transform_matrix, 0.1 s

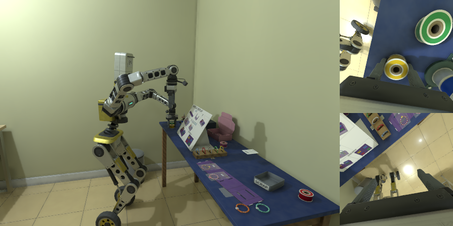R 475 -259 362, 0 0 -100, 0 -100 0, 110. L 387 389 16, 0 1 -100, 85 52 0, 55. Base. Camera 644 -1459 589, -14 96 -23, 99 15 1
right matrix: 1.000 0.000 0.001 0.475 0.000 -1.000 0.000 -0.259 0.001 0.000 -1.000 0.362; gripper: 0.110
left matrix: -0.523 0.853 -0.004 0.387 0.853 0.523 0.007 0.389 0.008 0.000 -1.000 0.016; gripper: 0.055
base: 0.000 0.000 0.000

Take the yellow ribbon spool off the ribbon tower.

left matrix: -0.523 0.853 -0.002 0.387 0.853 0.523 -0.002 0.389 0.000 -0.003 -1.000 0.017; gripper: 0.078
